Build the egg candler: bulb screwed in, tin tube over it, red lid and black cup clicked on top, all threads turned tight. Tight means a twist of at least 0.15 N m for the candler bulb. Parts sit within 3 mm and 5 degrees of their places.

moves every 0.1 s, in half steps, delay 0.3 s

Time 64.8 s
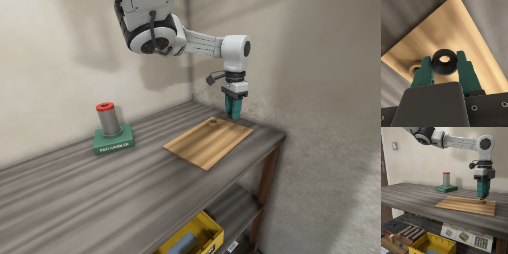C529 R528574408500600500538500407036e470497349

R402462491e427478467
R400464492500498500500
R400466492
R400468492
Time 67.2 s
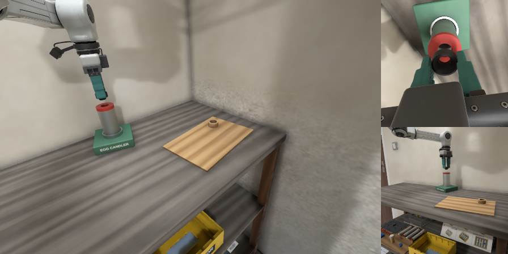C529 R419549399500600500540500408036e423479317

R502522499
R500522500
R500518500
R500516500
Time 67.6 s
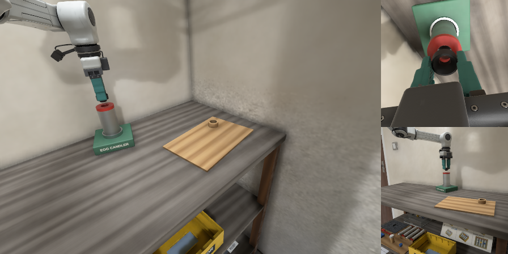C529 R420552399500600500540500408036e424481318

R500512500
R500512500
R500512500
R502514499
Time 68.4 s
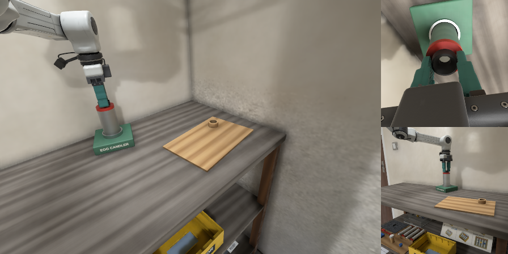C529 R419556399500600500540500408036e425483318

hold
R500506500
R500496500
R500490500
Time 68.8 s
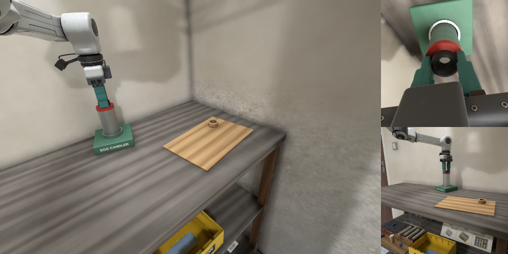C529 R419557399500600500540500408036e426483318

R502484499
hold
R500494500
hold
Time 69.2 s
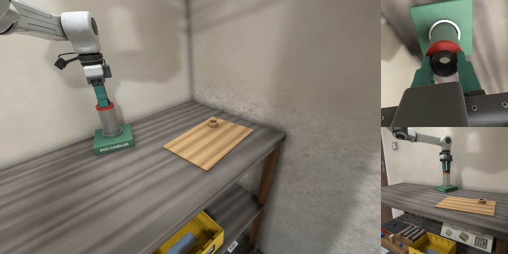C529 R420555399500600500540500408036e425483318

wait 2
R500506500
R500514500502500499520
R500512500
hold
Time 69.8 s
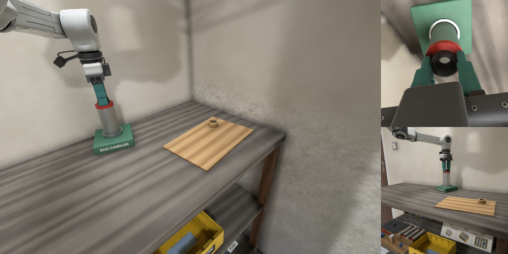C529 R419555399500600500540500408036e425483318

hold
R502500499
hold
hold
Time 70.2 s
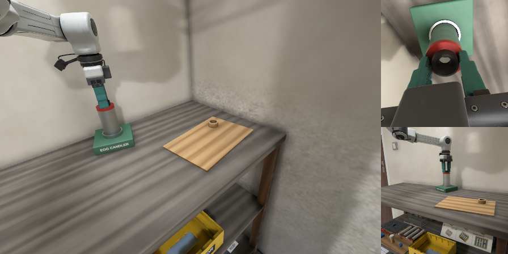C529 R419557399500600500540500408047e425484318

hold
R500488500500500500524
R501476497
R505454492e484474489
R513440483
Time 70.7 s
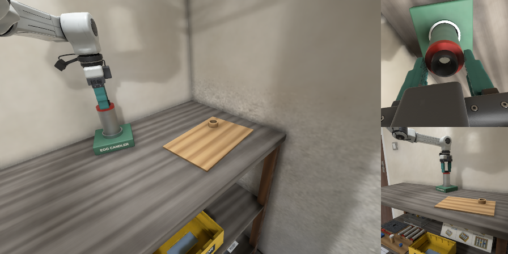C529 R420557399500600500540500408056e425484318

R519434473
R522442463
R521458469
R516478476
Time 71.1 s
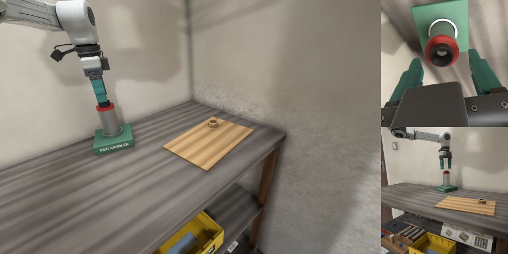C529 R421548397500600501540501408074e422479315

hold
hold
hold
R502500499
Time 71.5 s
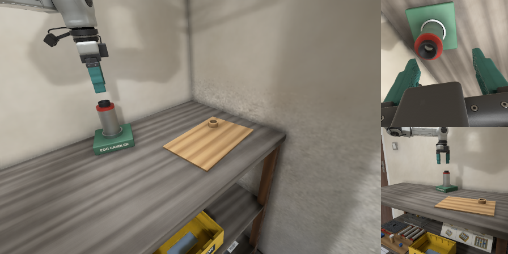C529 R425539391500600501540501408080e419477308

hold
hold
hold
hold
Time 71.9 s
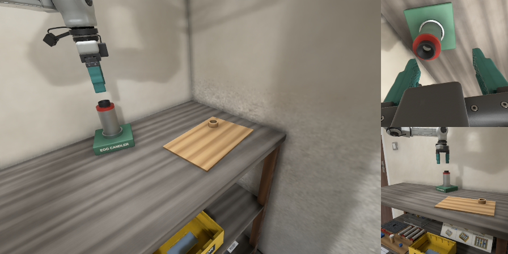C529 R425539391500600500540500408080e419477308

hold
hold
hold
hold
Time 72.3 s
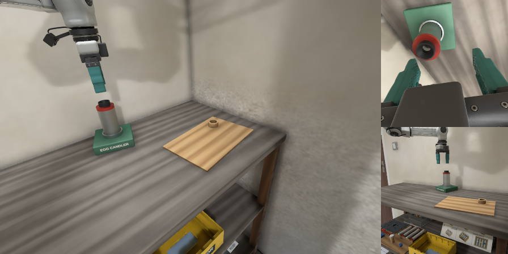C529 R425539391500600500540500408080e419477308

hold
hold
hold
hold
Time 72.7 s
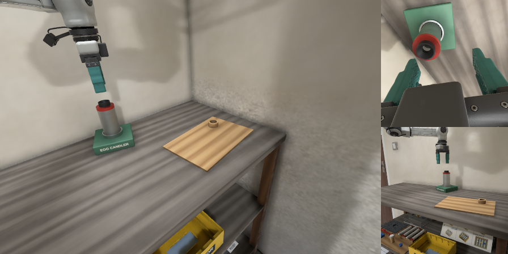C529 R425539391500600500540500408080e419477308

done
